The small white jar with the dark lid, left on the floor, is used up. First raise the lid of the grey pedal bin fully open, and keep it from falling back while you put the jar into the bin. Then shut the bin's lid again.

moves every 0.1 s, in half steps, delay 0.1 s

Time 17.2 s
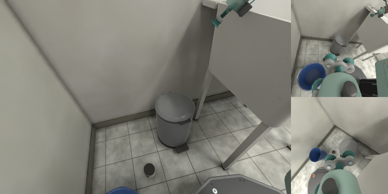C545 R557547385439578512539517591040e571463325 L467555254524554581597481484040e470504137

hold
R496512498502498498500
R487530493503496494500
R477550488507492487500
R468572485510490483500
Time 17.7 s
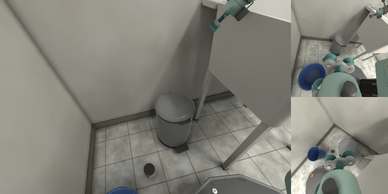C545 R555552384441580512537514592040e568464326 L467555254524554581597481484040e470504137

R464586482512488479500
R464590480512486479500e408546510
R463592478512484479500
R465592477510484479500
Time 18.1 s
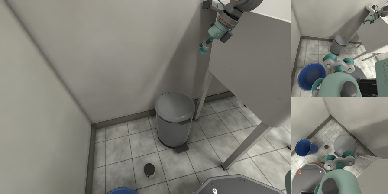C545 R547571380453587514529500596040e551471328 L467555254524554581597481484040e470504137

R469592475510484481500
R471592473510484481500e422566500
R473594471508484481500e419574496
R477594470508484483500e427576496
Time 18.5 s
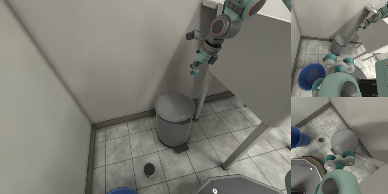C545 R540591374465593515516490598040e533485329 L467555254524554581597481484040e470504137

R483594468507482485500e435578495
R486592463505482485500
R492590463505482487500
R496592458505482489500
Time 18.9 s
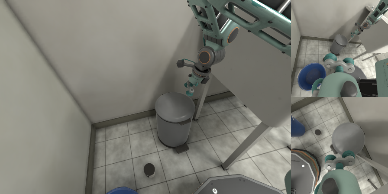C545 R536612367474595515500484599040e519502328 L467555254524554581597481484040e470504137

R505590455503482492500e461586496
R513588452503482494500e468588499
R515588452504482496500e474590501
R513588454502482498500e480592500
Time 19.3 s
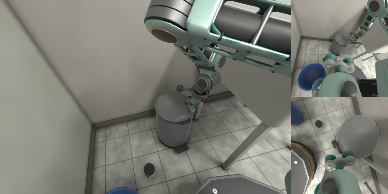C545 R537630358478596515487482598040e510521327 L467555254524554581597481484040e470503137

R514590456500484498500e483596494
R512590463502486498500e487594489
R511582471502490498500e491582487
R508570479500494498500e494570485
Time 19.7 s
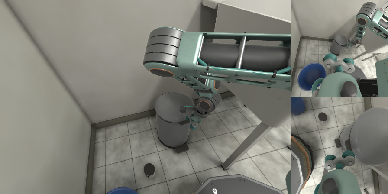C545 R541653348478597513474481595040e506542326 L467555254524554581597481484040e469503137

R503550490
R502534496500498500500
R500518498
hold
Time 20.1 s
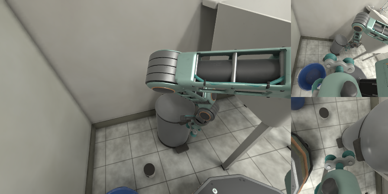C545 R541663346479597512471482594040e506554324 L467555254524554581597481484040e470503137

R500500500
hold
hold
R500512502
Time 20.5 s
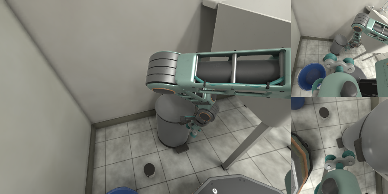C545 R541663346479597513471481594040e506554324 L467555254524554581597481484040e470504137

R498532504502502500500
R499552506
R499568508e507556493
R494560519
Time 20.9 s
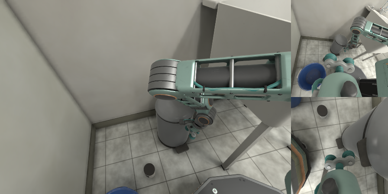C545 R541672347479597514472481594040e506560323 L467555254524554581597481484040e470504137

R489534533
R489504533
R494478521
R495460513
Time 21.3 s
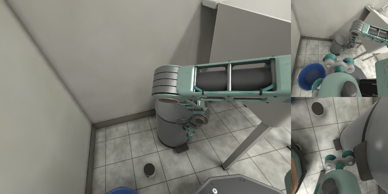C545 R539677353479597513472481594040e509565326 L467555254524554581597481484040e470504137

R497454512e494466503
R496448519502500498500
R493440525504500498500
R491430531506500497500
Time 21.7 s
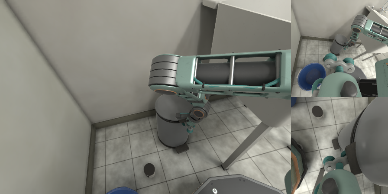C545 R538667356480597514472481594040e507558326 L467555254524554581597481484040e470504137

R491422529508500497500e491434489
R489418533508500497500e493432487
R490418539508502497500e497432486
R487418548510502495500e501430490
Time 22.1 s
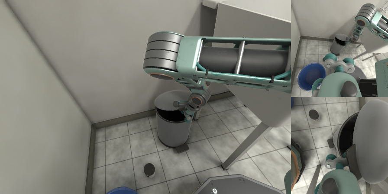C545 R536649363482596520472476593040e506543325 L467555254524554581597481484040e470504137

R484422554510500495500e505436493
R482428560508500497500e508444497
R479432565506500501500
R477438571506500503500
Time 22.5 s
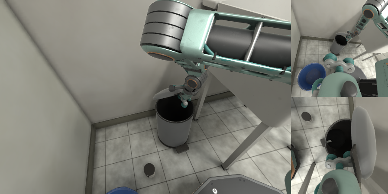C545 R533634373484595525472471591040e506529323 L467555254524554581597481484040e470504137

R474444575505500506500
R472454579505500508500
R473458583505500510500
R473466585505500508500e522490538
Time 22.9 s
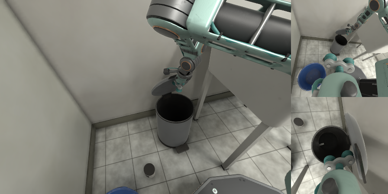C545 R527621392480593530473466590040e511520329 L467555253524554581597481484040e470504137

R473474583505500508500e520504540
R473484573505498508500
R477490567505498506500
R484494556503500506500
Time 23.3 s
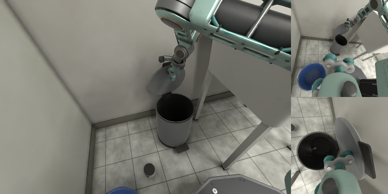C545 R521616409475591532475462589040e516519338 L467555254524554581597481484040e470504137

R491498545
R495500529502500502500
R499500512
hold
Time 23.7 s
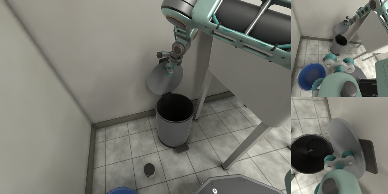C545 R519616417473590533475460588040e520520344 L467555254524554581597481484040e470504137

hold
R500500498
R504502481498500502500
R510508461
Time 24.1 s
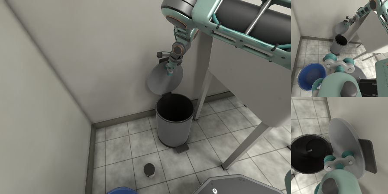C545 R519615417472590533476460588040e520520344 L467555254524554581597481484040e470504137

R511520436496498504500e483500476
R509534417497498508500e479508472
R505548413499496510500e480518478
R503558415499496512500e482530486
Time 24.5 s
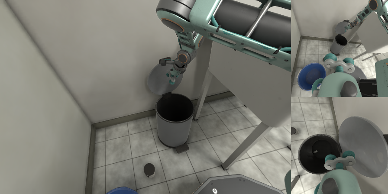C545 R521621402468589531477460589040e517520340 L467555254524554581597481484040e470504137

R498564420499494514500e485540493
R494570420501494514500e485550495
R490572425503494514500e485558495
R488572427504494516500e487566495
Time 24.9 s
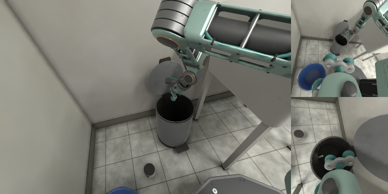C545 R520636384457585531477457587040e513529337 L467555254524554581597481484040e470503137

R486572427503494514500e487568487
R482572427501496512500e486566479
R479568430499498508500e485554473
R474568426496498504500e485544467
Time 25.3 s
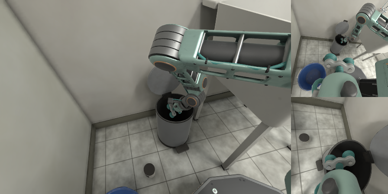C545 R517652368448580531478453586040e510543334 L467555254524554581597481484040e470503137

R470566427496500502500e487532471
R464564425494500499500e489524471
R460560428489502495500e491518475
R456558426487504489500e494514479
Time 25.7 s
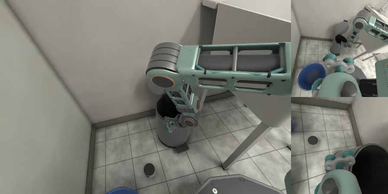C545 R510667352448581527478457587040e507551328 L467555254524554581597481484040e470504137

R450554429484506486500e492506477
R447552431484508484500e497508490
R445554433484508482500e502514502
R443556438482508480500
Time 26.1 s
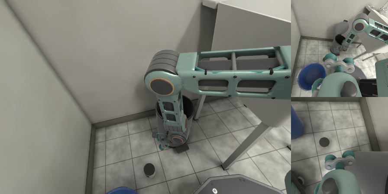C545 R498679336458589520479469593040e506554324 L467555253524554581597481484040e470504137

R444558444482508482500
R446560449484508486500e507550493
R456558464487506489500e515556505
R466550479489504493500e514552503
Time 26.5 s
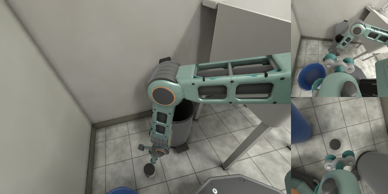C545 R486693324470595510482484597040e507563322 L467555253524554581597481484040e470504137

R475538489494502497500
R485524495
R494512499498500500500
hold
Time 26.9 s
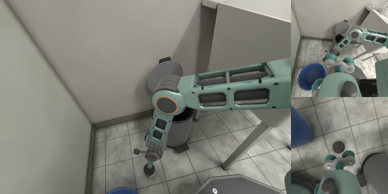C545 R481700322473596507482488598040e509572322 L467555254524554581597481484040e470504137

hold
hold
R500502500 L500504500
R500514500e500516500 L500514500e500514500
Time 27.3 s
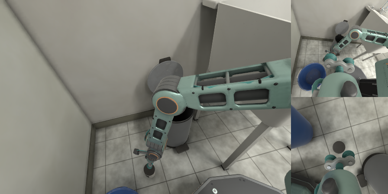C545 R481700322473596506483489598040e509573322 L467555254524554581597481484040e470504137

R500530500e500532500 L500530500e500532500
R500544500e502544500 L500544500e500542500
R500552500e504552500 L500552500e496544502
R500546500e502548500 L500546500e498542502
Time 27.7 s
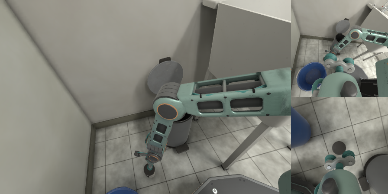C545 R481708322473596506483489598040e510579322 L467563253524554581597481484040e469509137

R500540500e500540500 L500540500e500540500
R500538500e500540500 L502538500e500540500
R500538500e500538500 L500536500e500538500
R500536500e500536500 L500536500e500538500
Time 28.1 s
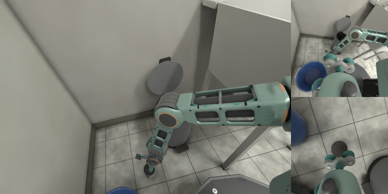C545 R481718322473596506483489598040e510589322 L467573254524554581597481484040e469519138

R500532500e498534500 L500534500e502536500
R500522500e494522503 L500524500e504532498
hold
R500502500
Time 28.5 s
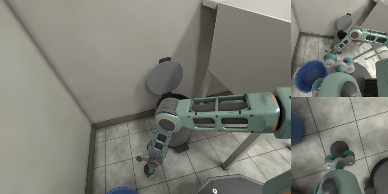C545 R481724322473596506483489598040e510596322 L467579254524554581597481484040e470527137

R498500500
hold
hold
R500516502
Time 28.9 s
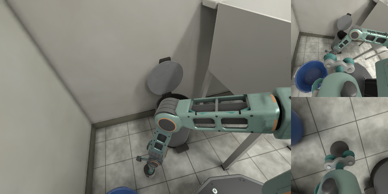C545 R481724322473596506483489598040e509596322 L467579254524554581597481484040e470527137

R498534504500500500460
R496546504
R494550503
R492546503
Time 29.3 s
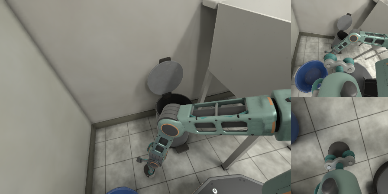C545 R480732323473596506482489598000e512603321 L467579254524554581597481484040e470527137

R490540503
R488530503
R490524503
R494516501
